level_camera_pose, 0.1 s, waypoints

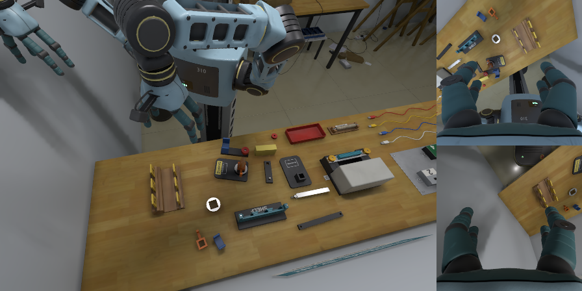R -462 337 484, 0 100 0, 93 0 -37, 112, tips 19 -66 131, 19 66 131, -19 66 131, -19 -66 131. L -99 364 291, 0 100 0, -93 0 36, 101, tips 19 58 132, 19 -59 132, -19 -59 132, -19 59 132. Base. Camera 860, 1 84 54, 100 -1 0
R384584371500600500593500463112t500500500i500500500m500500500r500500500 L475591323500600500407500536101t500500500i500500500m500500500r500500500 B500500500

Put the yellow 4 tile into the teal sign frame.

L468606326501600500404500527075t500486500i500514500m500514500r500485500
